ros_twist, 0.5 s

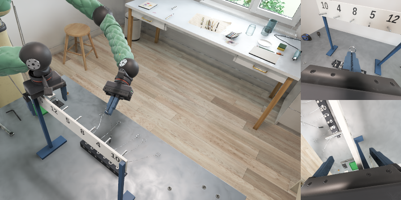R 882 -35 290, 0 0 -100, 0 -100 0, 110. L 1021 130 255, 40 -82 -41, -92 -38 -12, 2. Camera 1499 -230 907, -45 57 -69, 71 70 12

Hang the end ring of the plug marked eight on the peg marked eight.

right_twist: {linear: {x: -0.001, y: -0.001, z: 0.001}, angular: {x: 0.00, y: 0.00, z: 0.00}}
right_gripper: {position: 0.110}
left_twist: {linear: {x: 0.042, y: -0.045, z: 0.105}, angular: {x: 0.00, y: 0.00, z: 0.00}}
left_gripper: {position: 0.000}
